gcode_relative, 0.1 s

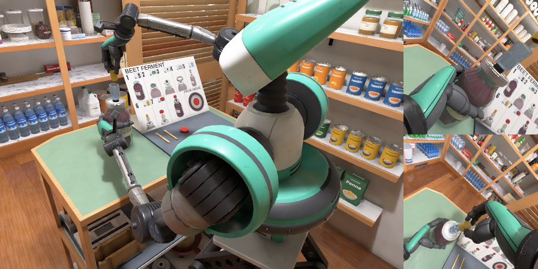R 672 -111 333, 0 -1 -100, 99 -11 0, 16, tips 15 30 124, 24 62 126, 6 59 125, -10 42 56, -22 42 51. L 671 -105 123, 32 -93 -18, -95 -32 -2, 96, tips 15 9 123, 21 -108 121, 4 -107 126, -12 -106 122, -28 -102 103. Base. Camera -128 540 652, 45 -73 -51, -83 -55 6

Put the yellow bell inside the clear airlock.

T1 G91 G1 X0.0 Y0.0 Z0.0 A0.0 B0.0 C0.0 S0.9
T2 G91 G1 X0.0 Y0.0 Z0.0 A0.0 B0.0 C0.0 S86.8
